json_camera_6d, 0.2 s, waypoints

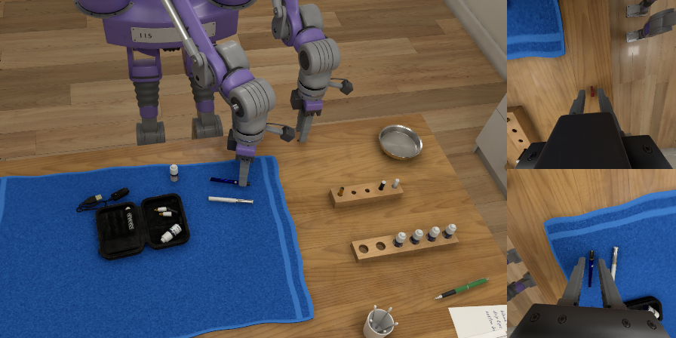R -22 14 1140, -8 61 79, -13 78 -62, 24. L 120 -91 1245, -8 61 79, -18 -78 59, 24. Camera 946, 8 -61 -79
{"right": {"position": [-0.022, 0.014, 1.140], "rotation": [0.989, 0.150, -0.016, -0.127, 0.776, -0.618], "gripper": 0.024}, "left": {"position": [0.120, -0.091, 1.245], "rotation": [-0.980, 0.095, -0.173, -0.181, -0.784, 0.593], "gripper": 0.024}}

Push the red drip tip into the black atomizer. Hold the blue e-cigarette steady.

{"right": {"position": [-0.022, 0.014, 1.140], "rotation": [0.989, 0.150, -0.015, -0.127, 0.777, -0.617], "gripper": 0.024}, "left": {"position": [0.120, -0.091, 1.245], "rotation": [-0.980, 0.095, -0.173, -0.181, -0.784, 0.594], "gripper": 0.024}}
